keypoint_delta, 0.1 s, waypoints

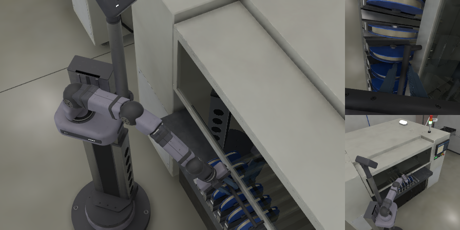R 250 1850 953, 59 81 6, 73 -56 38, 29. Camera 2848, 0 81 58, 100 0 0

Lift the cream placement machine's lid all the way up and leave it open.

R499499499500501502500500502
